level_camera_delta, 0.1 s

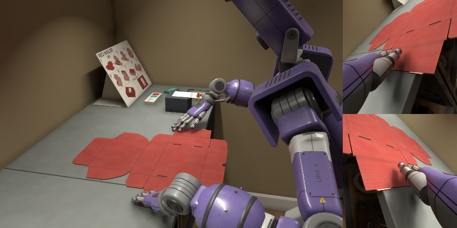R 105 609 1298, -9 99 -5, -85 -11 -52, 30, tips 56 104 74, 27 143 97, 4 154 101, -17 145 97. L -30 610 710, -6 99 9, 53 11 -84, 30, tips 56 -104 74, 27 -143 96, 4 -154 100, -18 -145 97. Base. Camera 1385, 0 37 93, 100 0 0

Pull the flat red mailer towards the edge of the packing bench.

R484485503499499499496t500500501i499498503m502494506r500500500 L515489507501509499495t499499500i499504504m502506506r500500500 B500500500
